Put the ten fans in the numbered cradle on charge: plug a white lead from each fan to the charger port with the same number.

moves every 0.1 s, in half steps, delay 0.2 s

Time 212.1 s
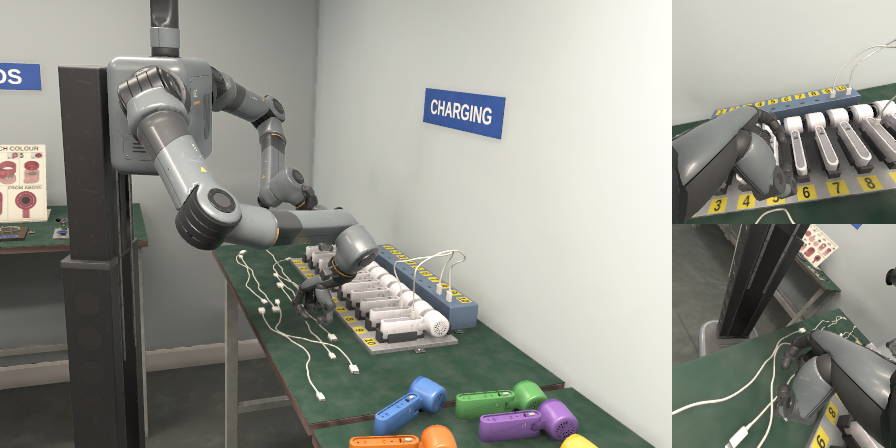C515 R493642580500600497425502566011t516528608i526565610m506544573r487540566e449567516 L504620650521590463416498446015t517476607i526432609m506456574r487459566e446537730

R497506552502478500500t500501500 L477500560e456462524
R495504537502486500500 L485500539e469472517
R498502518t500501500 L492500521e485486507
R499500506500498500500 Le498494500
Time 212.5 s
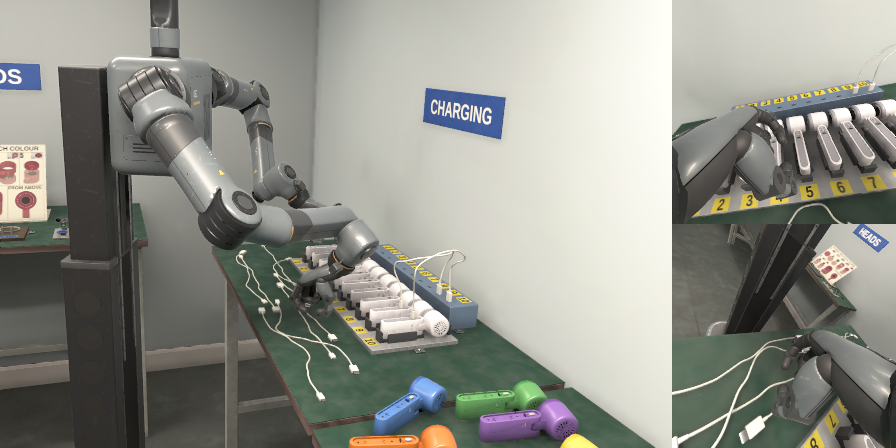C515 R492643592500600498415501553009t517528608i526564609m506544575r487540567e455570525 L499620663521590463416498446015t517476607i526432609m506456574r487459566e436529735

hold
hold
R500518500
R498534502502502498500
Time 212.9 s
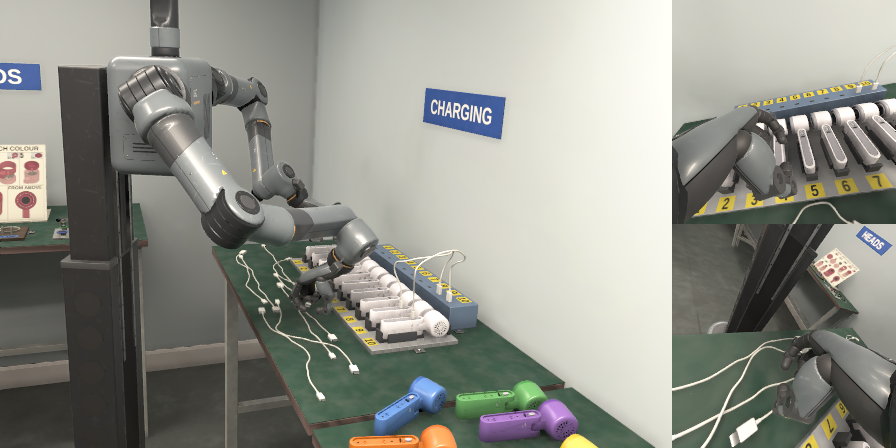C515 R492643593500600498414501552009t517529608i526564609m506544575r487540567e455569526 L499620664521591463416498446015t517476607i526432609m506456574r487459566e435528736

R498542502
R498542502500502498500 L500500500
R498536502500502500500
R500528502
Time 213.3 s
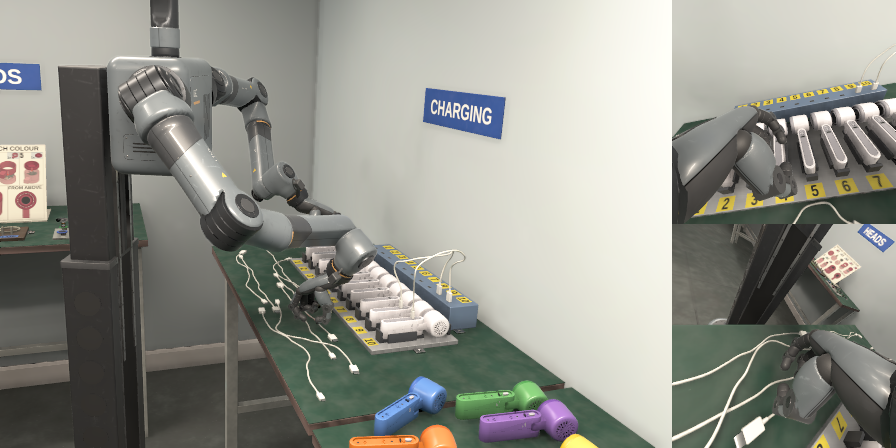C515 R492650593501600499415501553009t517529608i526564609m506544575r487540567e455571528 L499620664521590463416498446015t517476607i526432609m506456574r487459566e435528736

R500520500
R500512500
R500506500
hold
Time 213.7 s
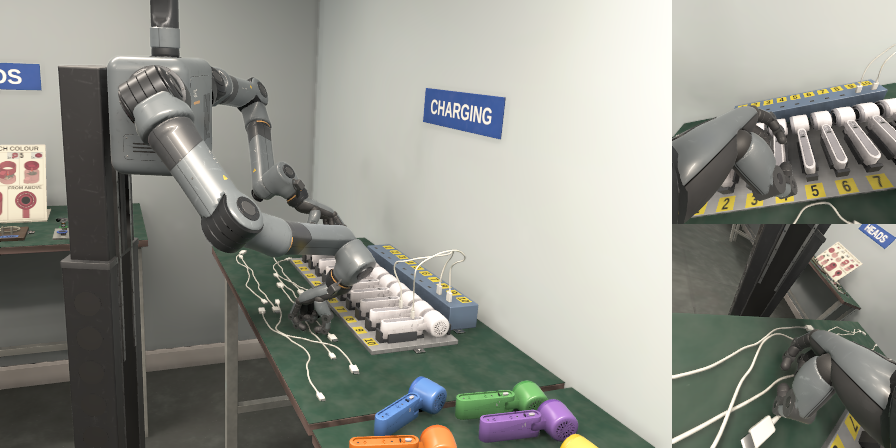C515 R492656594501600499415501553009t517529607i525564609m506544575r487540567e454573531 L499620664521590463416498446015t517476607i526432609m506456574r487459566e435528736

Rt501500500
hold
R500506498t501502500i500498500
Rt500504500i500496500
R502506498
Ri500496501
Ri500496501
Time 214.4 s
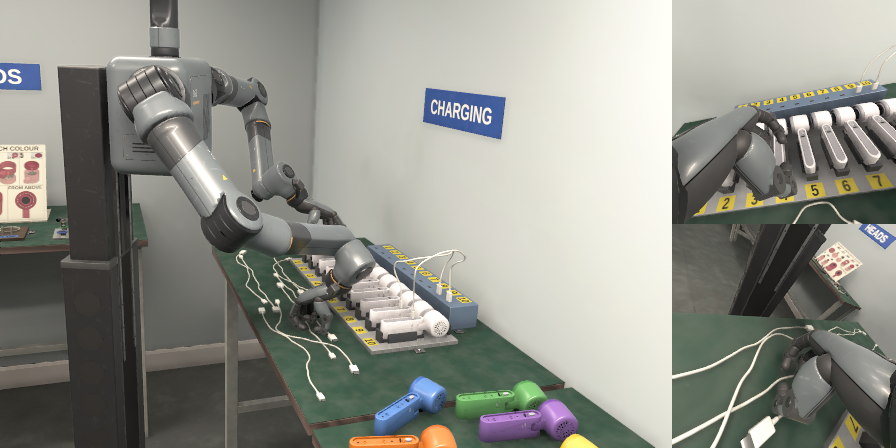C515 R492656594501600499415501553005t518531607i525562608m506544575r487540567e454573531 L499620664521590463416498446015t517476607i526432609m506456574r487459566e435528736

Rt500501501
Rt500502501i500496501
Rt500503501i500496501
Rt500503501i500496501
Rt500503500i500496500
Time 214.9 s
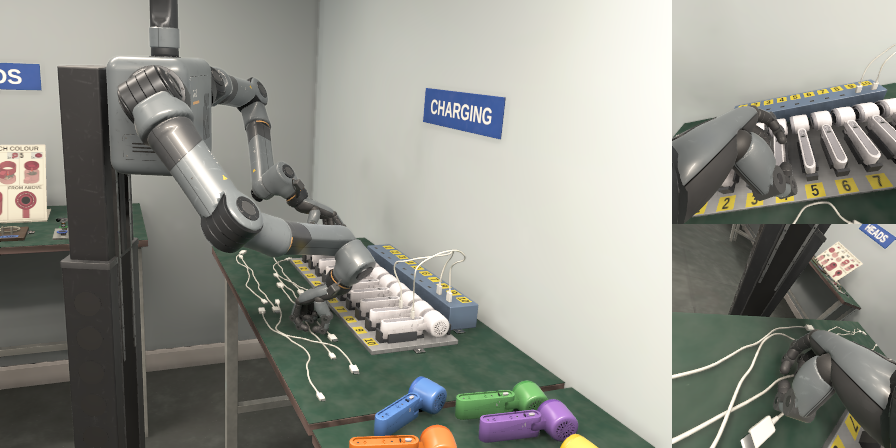C515 R492656594501600499415501553000t518533607i525556608m506544575r487540567e455573531 L499620664521590463416498446015t517476607i526432609m506456574r487459566e435528736

Rt500503500i500496500
Rt500503500i500496500
Rt500503501i500496500
Rt500503501i500496500
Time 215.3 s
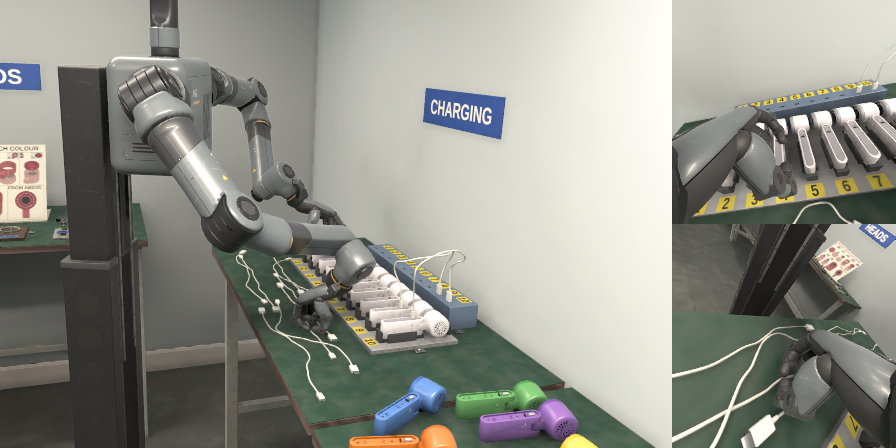C515 R492656594501600499415501553000t518536607i524552608m506544575r487540567e455573531 L499620664521590463416498446015t517476607i526432609m506456574r487459566e435528736

Rt500504500
Rt500502499i500498499
Rt501508496i500492495m500500498r500500498
Rt502514493i499487491m500500497r500500497
Rt502516491i499485489
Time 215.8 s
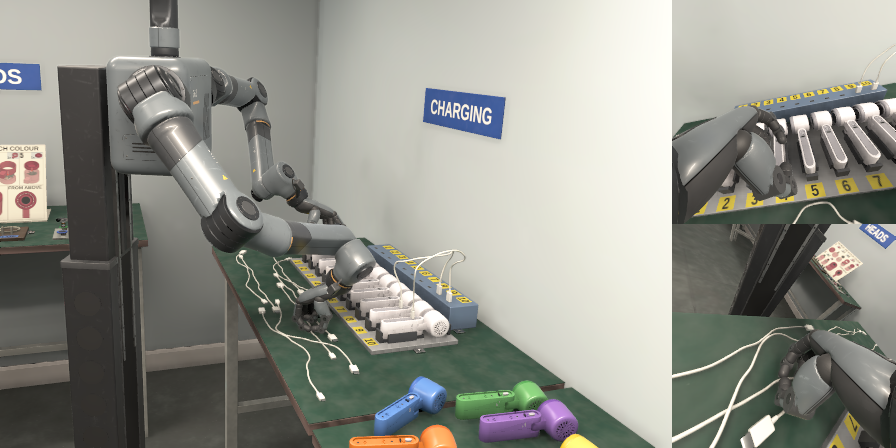C515 R492656594501600499415501553000t518537607i524550609m506544575r487540567e455573531 L499620664521590463416498446015t517476607i526432609m506456574r487459566e435528736

Ri499486490m500500497r500500497
Rm500500497r500500497
Rm500500497
Rm500500497r500500497
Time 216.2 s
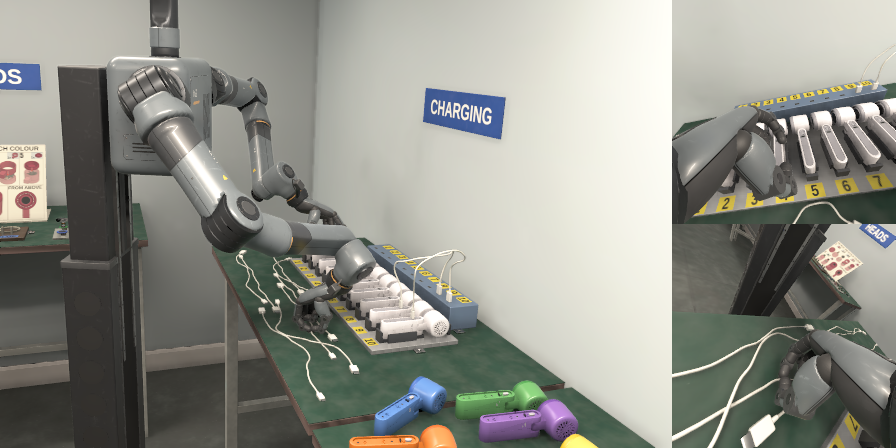C515 R492656594501600499415501553000t518538607i524550608m506544570r487540562e455573531 L499620664521590463416498446015t517476607i526432609m506456574r487459566e435528736

Rm500500497
Rm500500497r500500497
Rm500500497r500501498
Rm500500497r500501498
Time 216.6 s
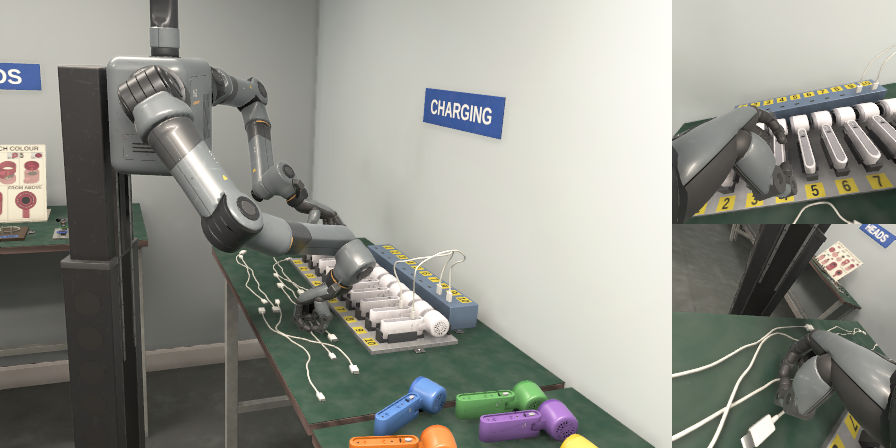C515 R492656594501600499415501553000t518538607i524550608m506544567r487540560e455573531 L499620664521590463416498446015t517476607i526432609m506456574r487459566e435528736

R500502498500502500500m500501498
R500486500498508500500r500501499
R500464504498516500500m500501499
R499442512498526502500i499486489r500501499 L500500500
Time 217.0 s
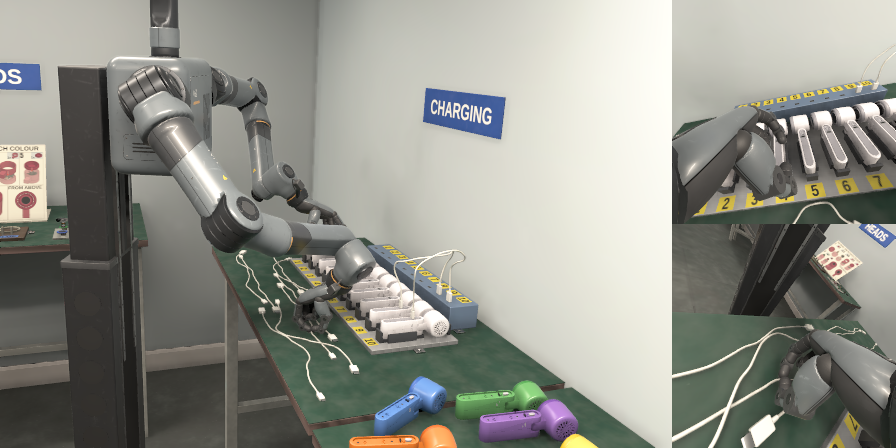C515 R492655594501600498417502555000t518538607i524550609m506545564r487541557e454573530 L499620664521590463416498446015t517476607i526432609m506456574r487459566e435528736

R496430518496534502500r500501499
R496426524494538503500
R496426528494536505500
R499428530496536504500
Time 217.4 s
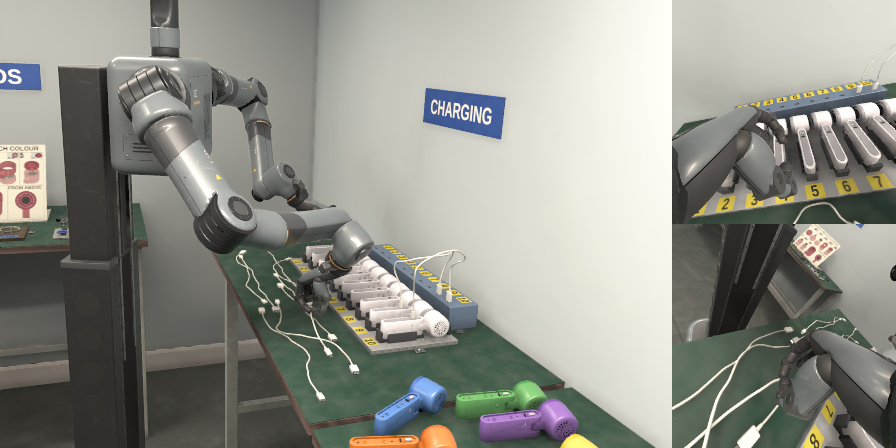C515 R491641597499600495432503573000t518538607i524550609m506545563r486543556e451571524 L499620664521590463416498446015t517476607i526432609m506456574r487459566e435528736

R499430530496538504500
R497430532496538504500
R495430535496536504500
R497430534498536504500
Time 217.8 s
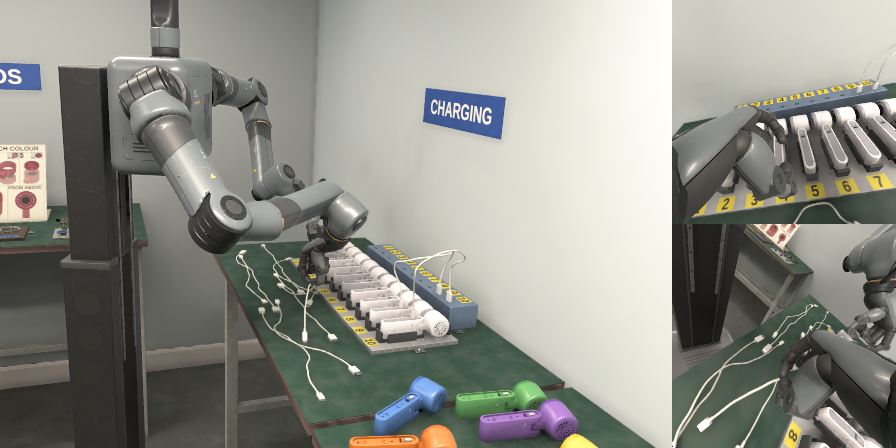C515 R491627603495600493451504587000t518538607i524550609m506545563r486543556e450571521 L499620664521590463416498446015t517476607i526432609m506456574r487459566e435528736

R497432534499536506500
R497432536499538506500
R497432536498538504500
R497432536499536506500
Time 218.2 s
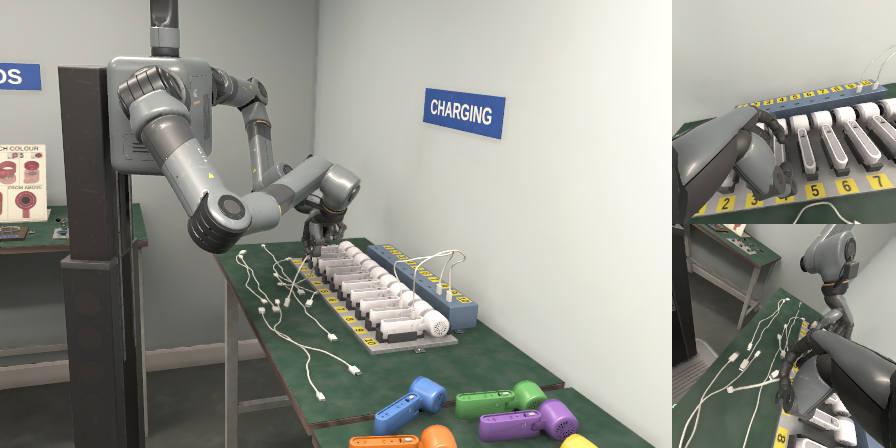C515 R490610612489599494480504598000t518538607i524550609m506545563r486543556e451570521 L499620664521591463416498446015t517476607i526432609m506456574r487459566e435528736

R497434536499534506500
R497446530498530504500
R498456524500524504500
R499458512500514502500t502516491
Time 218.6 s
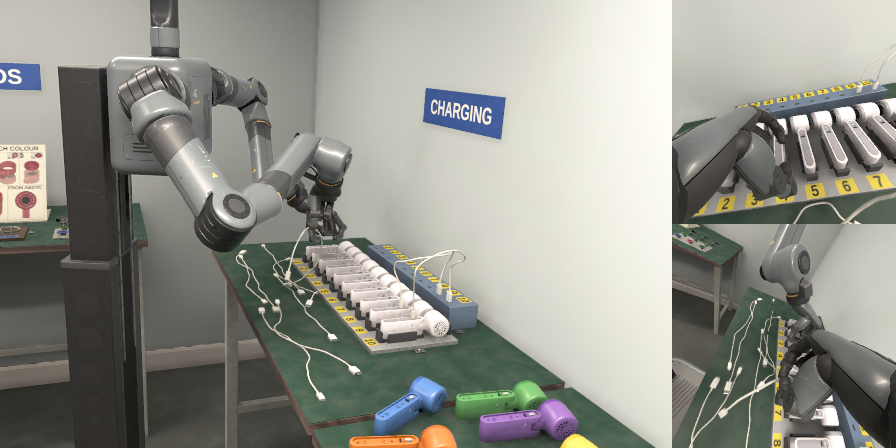C515 R489596620485599496506505600000t518538607i524550609m506545563r486543556e453570524 L499620664521591463416498446015t517476607i526432609m506456574r487459566e435528736

R498456502
R500456500
R498458502i499485489
R489464513
